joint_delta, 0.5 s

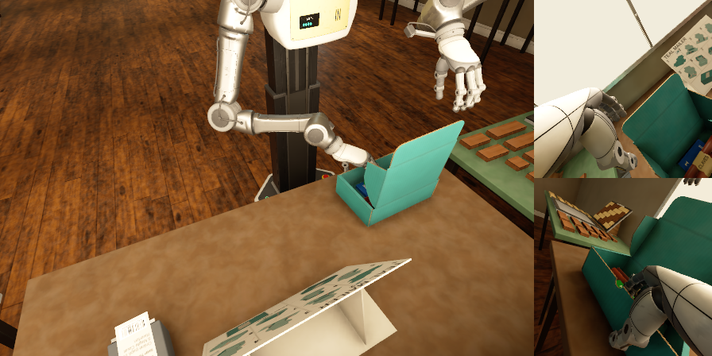R joints 6 25 -52 111 8 -43 22, 470 -11 840, 13 23 -96, 73 63 25, 70, tips 12 8 134, 25 94 135, 7 95 135, -12 94 131. L joints 78 64 -92 137 25 -71 97, 580 128 1148, 19 -3 -98, -96 18 -19, 70, tips 12 -8 134, 25 -94 136, 6 -94 135, -11 -95 132. Torso joints 868. Base. Camera 1080 -537 1595, -68 21 -70, 37 93 -8

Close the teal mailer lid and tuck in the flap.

R509500495490517481503485t500500500i500500500m499491502r499501499 L532404507429526390586501t500500500i500500499m500500500r500500500 T497 B500500500
